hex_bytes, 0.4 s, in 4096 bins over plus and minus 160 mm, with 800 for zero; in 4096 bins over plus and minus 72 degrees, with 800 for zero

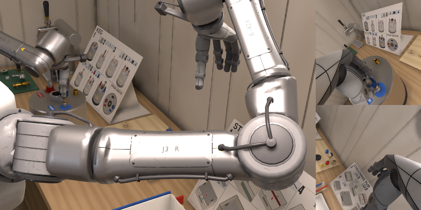R 131 442 969, 0 100 0, 58 0 82, 104, tips 9 -10 133, 25 112 135, 7 113 135, -11 113 131. L -290 716 1397, 0 100 0, 16 0 -99, 17, tips 16 -33 134, 26 -66 136, 7 -66 135, -11 -46 60. Base. Camera 980, 1 48 88, 100 -3 0

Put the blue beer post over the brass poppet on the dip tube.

8008008008008008000008008008008008008008008008008008008007FB7F9843800800800FBC800800800800800800800800800800800800800800800
